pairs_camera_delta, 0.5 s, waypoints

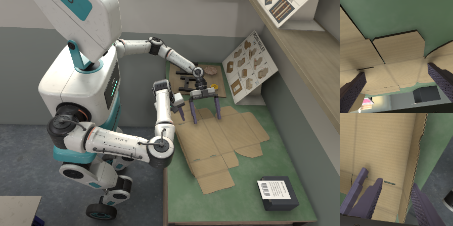R 35 39 1073, 26 56 79, -92 40 2, 57. L 205 35 1155, 18 98 -2, 97 -17 19, 128. Base. Camera 897, 6 -66 -75

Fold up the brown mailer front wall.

R: position x=+52 y=+14 z=+8 rotation rx=+0.2 ry=+0.8 rz=+0.0 grip=-19 | L: position x=-1 y=+6 z=+10 rotation rx=+1.5 ry=+1.3 rz=-0.6 grip=+1 | base forward=+0 left=+0 turn_left=+0.0
